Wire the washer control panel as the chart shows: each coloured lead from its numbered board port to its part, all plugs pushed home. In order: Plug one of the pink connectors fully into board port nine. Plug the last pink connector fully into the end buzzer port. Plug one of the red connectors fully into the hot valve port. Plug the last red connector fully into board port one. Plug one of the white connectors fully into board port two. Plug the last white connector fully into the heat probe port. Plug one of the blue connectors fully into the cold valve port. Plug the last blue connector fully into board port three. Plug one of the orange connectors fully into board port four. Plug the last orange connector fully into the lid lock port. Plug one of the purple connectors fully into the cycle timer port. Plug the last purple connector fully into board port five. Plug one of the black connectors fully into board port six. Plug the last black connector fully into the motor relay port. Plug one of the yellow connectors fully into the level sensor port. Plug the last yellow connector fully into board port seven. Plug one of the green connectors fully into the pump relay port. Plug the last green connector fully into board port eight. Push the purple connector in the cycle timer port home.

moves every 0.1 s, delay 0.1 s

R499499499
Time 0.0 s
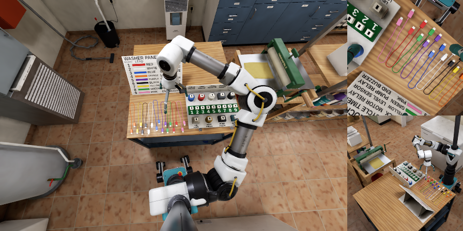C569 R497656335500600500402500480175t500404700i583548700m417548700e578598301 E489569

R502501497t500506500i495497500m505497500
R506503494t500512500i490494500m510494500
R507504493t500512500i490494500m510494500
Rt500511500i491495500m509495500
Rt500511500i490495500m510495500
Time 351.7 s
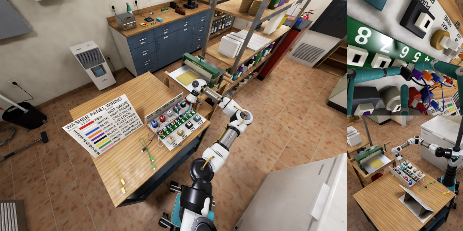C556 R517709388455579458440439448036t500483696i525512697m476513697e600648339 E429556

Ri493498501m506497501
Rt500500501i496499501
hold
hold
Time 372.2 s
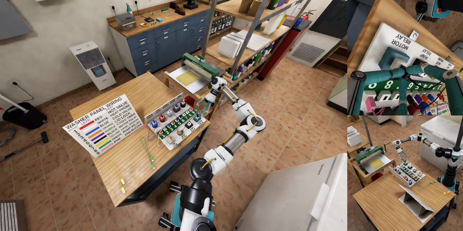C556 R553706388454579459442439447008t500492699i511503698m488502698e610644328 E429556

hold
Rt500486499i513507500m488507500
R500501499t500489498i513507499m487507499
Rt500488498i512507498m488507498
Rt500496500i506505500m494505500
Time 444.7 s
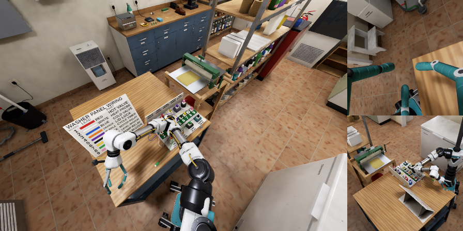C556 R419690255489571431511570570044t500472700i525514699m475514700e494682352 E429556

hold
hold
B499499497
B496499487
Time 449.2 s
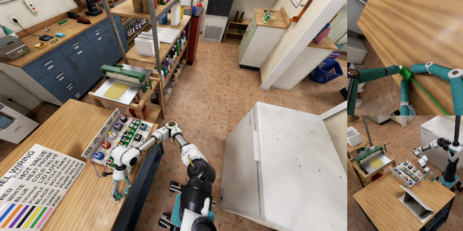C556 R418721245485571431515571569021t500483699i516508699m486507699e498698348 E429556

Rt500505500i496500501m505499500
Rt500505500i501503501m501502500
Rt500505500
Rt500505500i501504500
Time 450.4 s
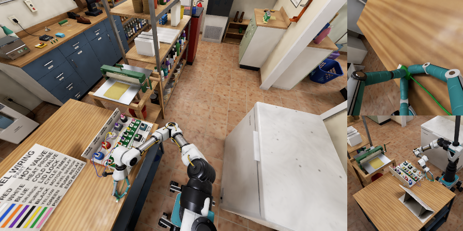C556 R418722245485571431515571569007t500496698i513505699m489504699e499698348 E429556

Rt500510497
Rt500509497i480492492
hold
R501496499
R501486499
R501471503502496504500
R502454511505489510500t500507498i479493492m521493491
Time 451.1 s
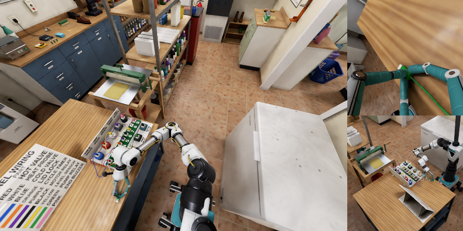C556 R418721245485571431515571569006t500497697i513505699m490504699e499698348 E429556

R504443520509481517500
R505436528512474523500m522493491
R506433532513469526500
R506431534514467527500
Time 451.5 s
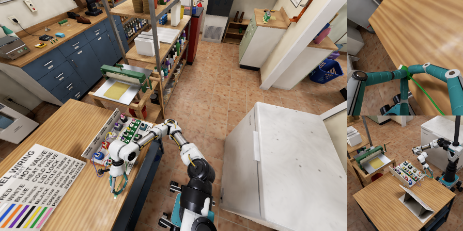C556 R419706251485574434493566575006t500497697i513505699m490504699e496689350 E429556

R506431535514465527500
R506431535514465526500i478494492
R506432536514464525500
R506434537514463525500t500506498m521494492
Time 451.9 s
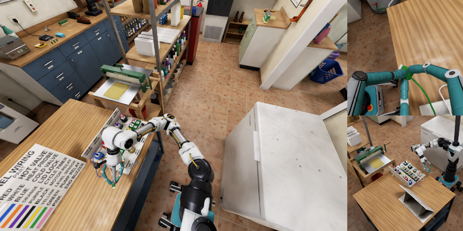C556 R420685263486579440448546572006t500497697i513505699m490504699e492677353 E429556

R506438539514463524500e496455505
R505444542514462523500e506448509
R503452546514462522500m522494491e517444513
R501461551514461522500m523494491e521448512
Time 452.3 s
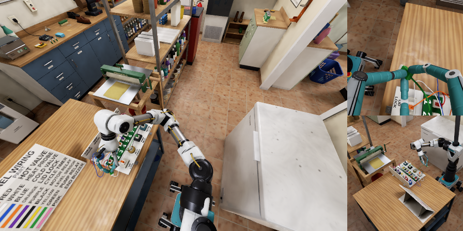C556 R422665276487583447415518549006t500497697i513506699m489505699e489663354 E429556

R498471557514461521500i478494492m523495491e525454511
R496480562513460520500m522495491e525462509
R495490567513460519500e526467508
R494498571513459519500t500505499e527471507
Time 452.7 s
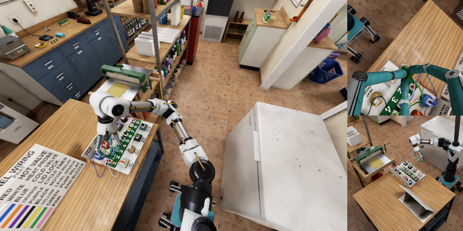C556 R421655294488588454401491510006t500497697i513506699m490505699e496647357 E429556

R492505575513459518500t500504499e523476505
R492508577513459517500e518481503
R492511578514458516500i478495491m523495491e511485501
R491512578514458515500e507485499
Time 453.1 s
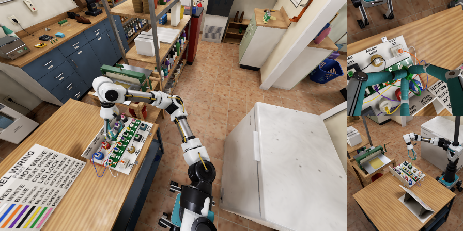C556 R419656317489591460410474464006t500497698i513506699m490505699e503639359 E429556

R491515577513458514500e502484497
R492520575512459513500e500491497
R494530569511463511500e496500498
R495542562510469509500t500503499i477494491
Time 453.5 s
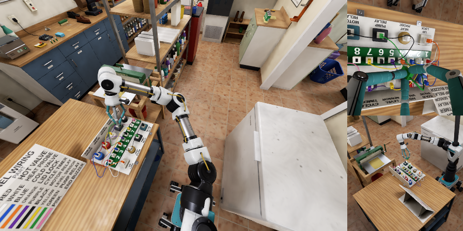C556 R416661343491594468440469426006t500497698i513506699m490505699e505633358 E429556

R497554550508476506500
R499562537505484504500
R501567525503491503500i477495491
R502569518
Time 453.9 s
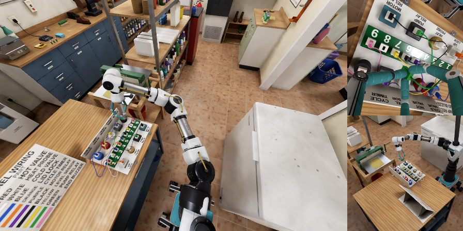C556 R412678362492596473467472410006t500497698i513506699m490505699e502640359 E429556

R503563513e512525507
R503552509e509519505
R502537505m524495490
R501520502
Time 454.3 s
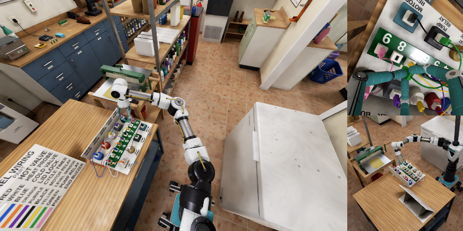C556 R414698367492596473471472408006t500497698i513506699m490505699e507647361 E429556

R501507500
hold
hold
Ri476495491
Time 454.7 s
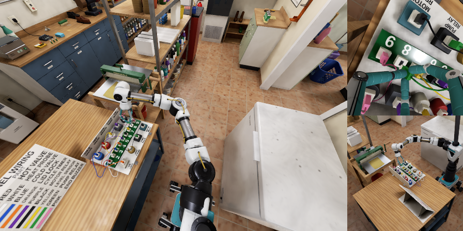C556 R414703367492596474471472408006t500497698i513506699m490506699e509648361 E429556

hold
R501501498500500499500
R501504498499500499500
R501507498499501498500
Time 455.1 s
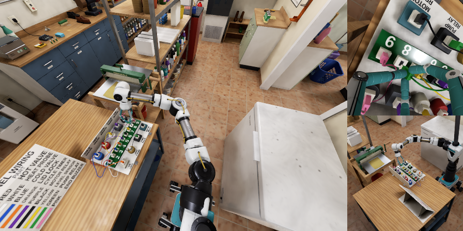C556 R414703367492596474471472408006t500497698i513506699m490505699e509649361 E429556

R500508498498501498500
R500508498
R500507497
R500505497
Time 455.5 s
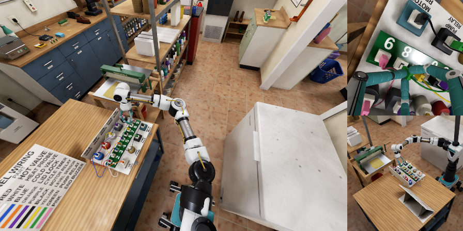C556 R414706367494596472470471409006t500497698i513506699m490505699e507649361 E429556

hold
R501501497
R501501498
R501501498
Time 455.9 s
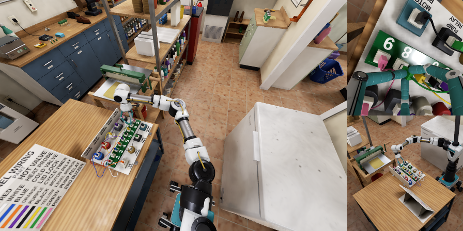C556 R414708367494596472470471409006t500497698i513506699m490506699e507650361 E429556

R501501499
hold
R501501499
Ri477494491
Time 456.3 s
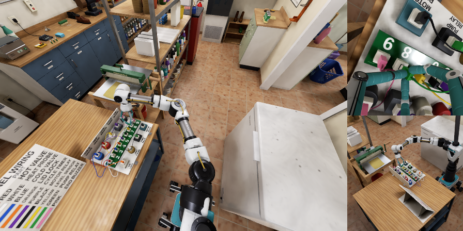C556 R414708367493596472470471409006t500498697i513507699m490506699e507650361 E429556

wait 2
Rt500495502i486496495m515497495
Rt500493503
Rt500491503
Rt500497501i485496495
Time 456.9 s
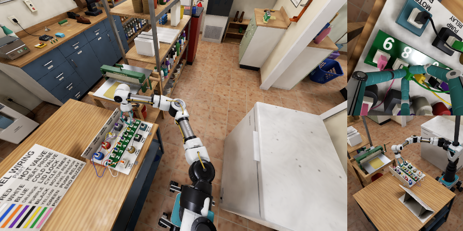C556 R414708367493596472470471409009t500494699i513507699m490506699e507650362 E429556

Rt500503499
Rt500505498i490497497m509498497
hold
hold
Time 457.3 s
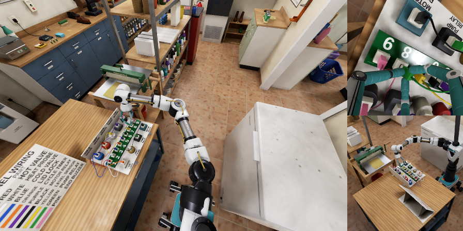C556 R414708367493596472470471409010t500493699i513507699m489506699e507650362 E429556

hold
R502501501t500501500
R502501502
hold
hold
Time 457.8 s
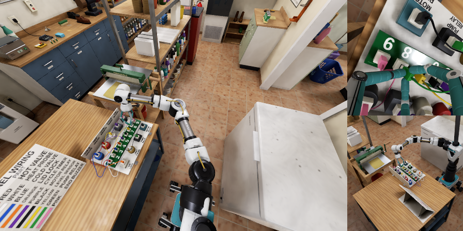C556 R414708367493596472470471409009t500495698i513507699m489507699e507651362 E429556

hold
hold
Ri477487490m523487490
Rm523486489
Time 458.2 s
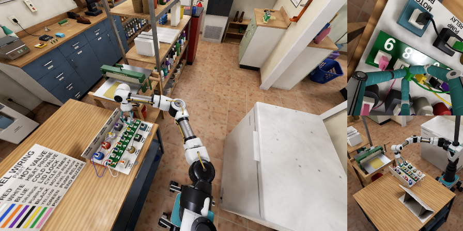C556 R414708368493596472470471409009t500495698i513508699m489507699e507651362 E429556

Rm523488490
Rt500503499i478493491m522493491
Rt500505498m522495492
Rt500507497
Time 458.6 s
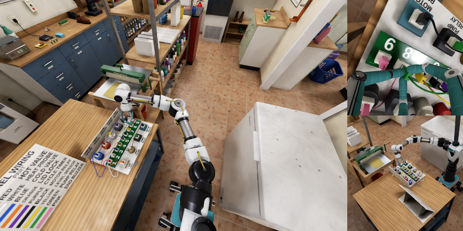C556 R414708368493596472470471409008t500493699i512503697m489502698e507651362 E429556

hold
hold
hold
R501501499503500499500
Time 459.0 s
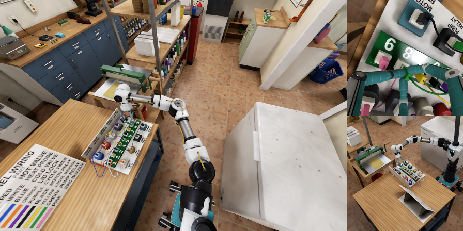C556 R414708368493596472470471409007t500495698i512504697m489503698e507651362 E429556

R501500499506500499500
R501500499509500498500
R501500499510500498500
R501500500509500498500
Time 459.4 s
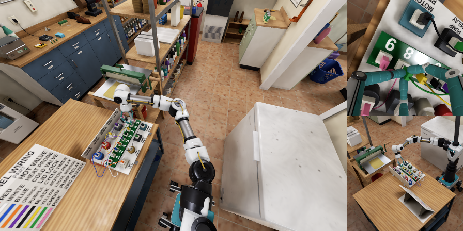C556 R414708368494597476469475408007t500495698i512504697m489503698e507650362 E429556

R501501499507500498500
R501503499
R501505499503500499500
R501507499
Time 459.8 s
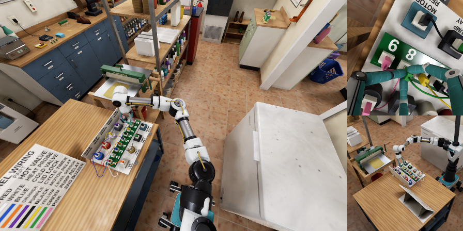C556 R414708368496599484469483406006t500495698i512503697m489503698e507650362 E429556

R501507499
R501507499
hold
hold
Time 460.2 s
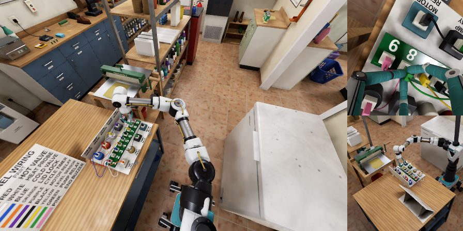C556 R414709369496599485469485406006t500496698i512503697m489503698e507650362 E429556

hold
R502502499
R502500499
hold
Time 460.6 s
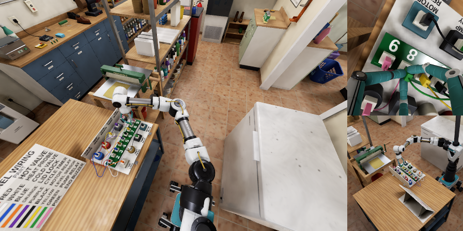C556 R414709369496599485469485406006t500496698i512503697m489503698e507650362 E429556

R501500499
hold
hold
R501500499503500499500
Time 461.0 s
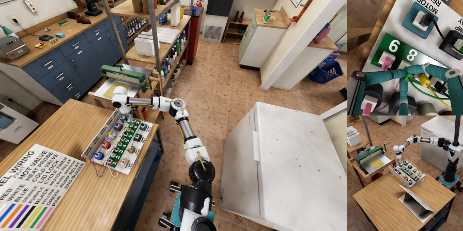C556 R414709369496599485469485406006t500496698i512503697m489503698e507650362 E429556

R502500498506500499500
R502500497509500498500
R502500497510500498500e497496500
R501500498509500497500
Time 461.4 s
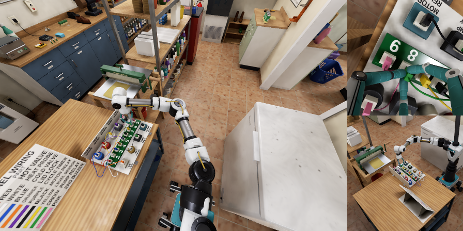C556 R415709369497599490469489406006t500496698i512503697m489503698e507650362 E429556

R501501498507500498500
R501503499
R502505499
R502506499
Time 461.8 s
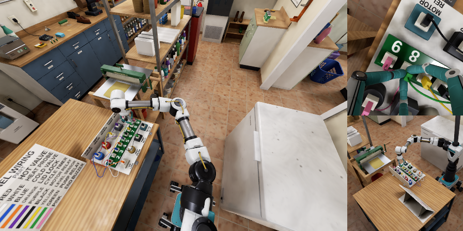C556 R415708369499600498469498405006t500496698i512503697m489503698e508648361 E429556

R502507499
R501507499
hold
hold
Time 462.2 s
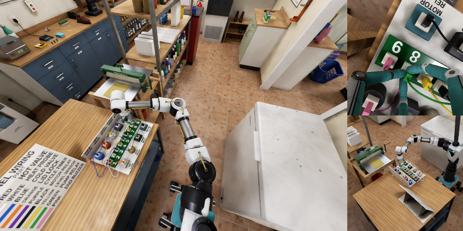C556 R415709369499600499469498405006t500496698i512502696m489502698e508648362 E429556

hold
R501503498
R501500498
hold
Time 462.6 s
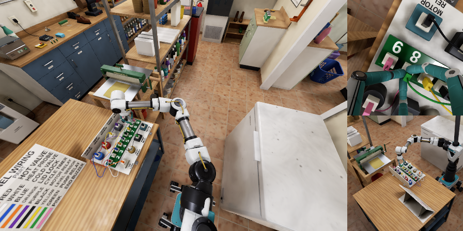C556 R415709369499600499469498405006t500495698i512502696m489502698e507648362 E429556

R501500498
hold
hold
hold
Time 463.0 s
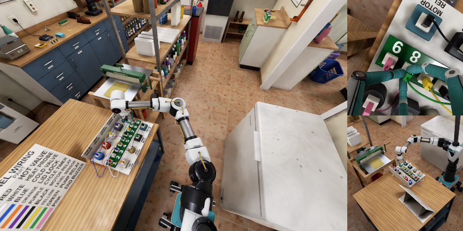C556 R415708369499600498469498405006t500495698i512502696m489502698e508648361 E429556

hold
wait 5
R502501498
hold
hold
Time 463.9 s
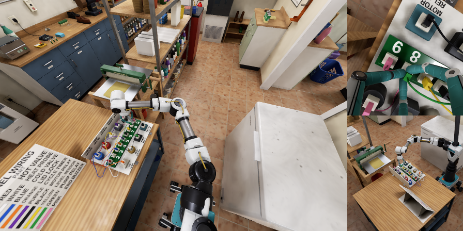C556 R416708369499600498469498405006t500495698i512502696m489502698e508648361 E429556

hold
R501502499
R501504499
R501506499
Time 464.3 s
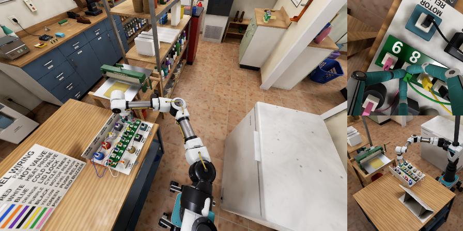C556 R416708369499600498469498405006t500495698i512502696m489502698e508648361 E429556

R501507498
R501508498
R501508498
hold
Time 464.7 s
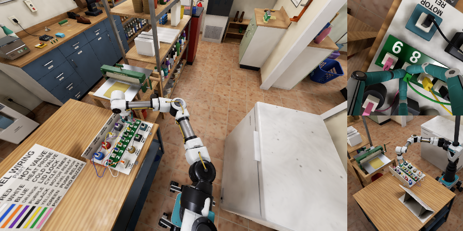C556 R415709369499600499469498405006t500495698i512502696m489502698e508648362 E429556

hold
hold
R501503498
R501500498
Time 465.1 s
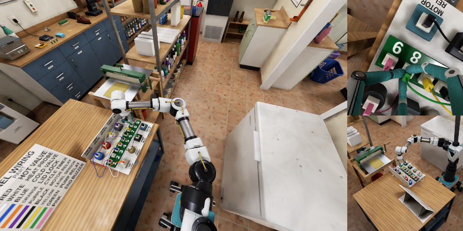C556 R415709369499600499469498405006t500495698i512501696m489501698e507649362 E429556

hold
hold
R502500497
hold
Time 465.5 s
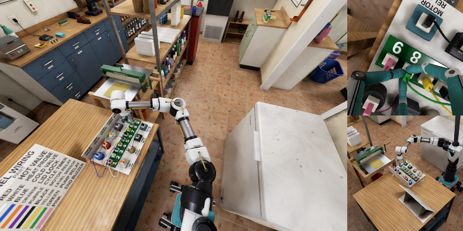C556 R416709369499600498469498405006t500495698i512501696m489501698e508648361 E429556

hold
R501501498
Rt500486500i514508500m485508500
Rt500489498i512507498m488507498
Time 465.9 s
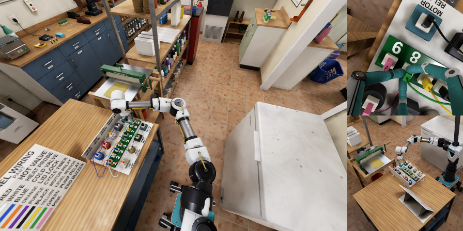C556 R416709369499600499469498405006t500495698i512501696m489501698e508648361 E429556

Rt500489498i511506497
Rt500496501i506505501m484511500
Rt500499503i499503504m487511502
Ri496502505m491509503
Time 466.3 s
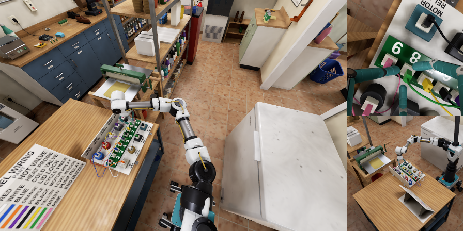C556 R416709368499600498469498405038t500482697i524510695m471513697e508649361 E429556

Rm499503502
hold
hold
hold
R501486498500499500500m500501500
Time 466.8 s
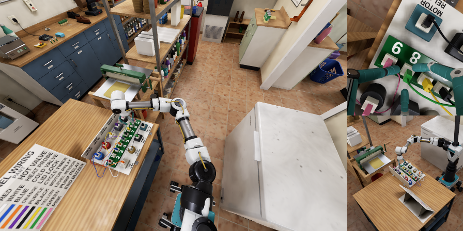C556 R416709368499600498469498405039t500483699i520510699m467518699e508648361 E429556

R500476497
R500475497
hold
hold
